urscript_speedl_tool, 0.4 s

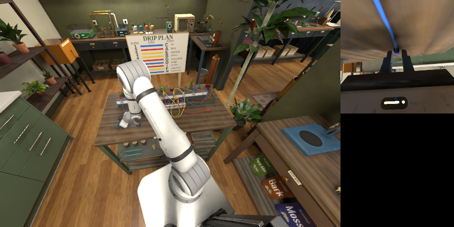R -394 699 498, -77 64 7, -8 0 -100, 20. Base. Head -26 49. Camera 719, 0 75 66, 100 0 0

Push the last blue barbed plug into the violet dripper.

speedl(in_tool([0.011, 0.000, 0.007, -0.01, 0.01, 0.00]), a=5)
rq_move(254)
set_base([0.000, 0.000, 0.000])
set_head([0.00, 0.00])
